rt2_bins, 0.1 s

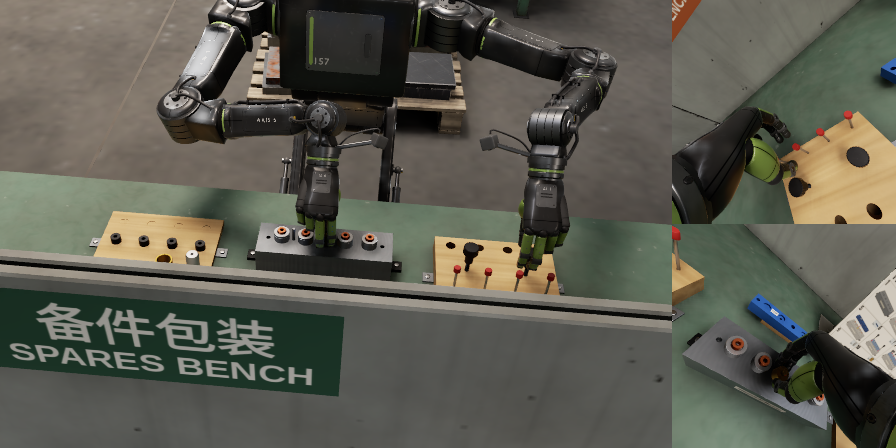R 504 7 874, -1 0 -100, 100 1 -1, 16, tips 16 30 124, 25 60 126, 6 62 125, -10 43 56, -21 39 53. L 570 364 939, 0 0 -100, -100 -1 0, 37, tips 15 -21 124, 24 -73 125, 6 -72 125, -10 -40 66, -21 -39 59. Base. Camera 1545 74 1869, -73 -3 -68, -8 100 4

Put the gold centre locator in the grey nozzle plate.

0 128 128 128 128 128 128 252 128 123 130 129 131 129 128 131 129 128 128 128 128 128 128 129 125 128 126 127 128 123 128 138 128 128 118 128 128 118 128 128 128 128 128 128 128 128 128 128
